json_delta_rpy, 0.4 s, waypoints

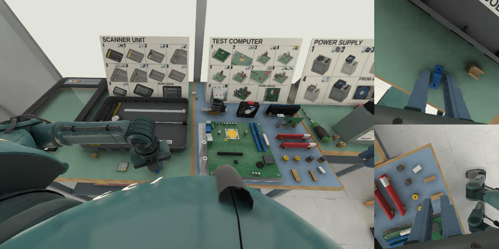R 358 -378 182, 0 0 -100, -100 -6 0, 13. L 274 174 15, 0 0 -100, 54 -84 0, 21. Base. Head 14 50. Camera 104 19 494, 62 15 -77, 24 -97 0

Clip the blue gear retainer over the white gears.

{"right": {"rotation": {"roll": 0.1, "pitch": 0.0, "yaw": 0.1}}, "left": {"position": {"x": 0.0, "y": 0.1, "z": -0.1}, "grip": 0.00}, "base": {"forward": 0.0, "left": -0.1, "turn_left": 0.0}, "head": {"pan": -0.1, "tilt": -0.1}}
